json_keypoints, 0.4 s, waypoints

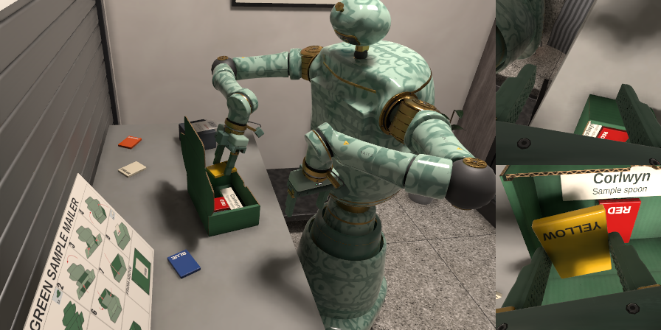R 481 -86 115, 31 5 -95, -17 99 -1, 57. L 378 234 163, -1 -17 -98, 100 0 -1, 80. Base. Camera 856 899 790, -36 -77 -53, -92 40 5
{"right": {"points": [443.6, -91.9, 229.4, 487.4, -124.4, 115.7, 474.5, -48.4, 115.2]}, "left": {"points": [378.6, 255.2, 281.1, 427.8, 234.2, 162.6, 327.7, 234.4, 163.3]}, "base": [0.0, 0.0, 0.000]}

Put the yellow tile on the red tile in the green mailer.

{"right": {"points": [482.2, -27.8, 197.0, 520.1, -62.4, 83.5, 521.5, 4.7, 83.3]}, "left": {"points": [378.4, 255.6, 281.0, 427.6, 234.4, 162.5, 327.5, 234.6, 163.1]}, "base": [0.0, -0.1, 0.000]}
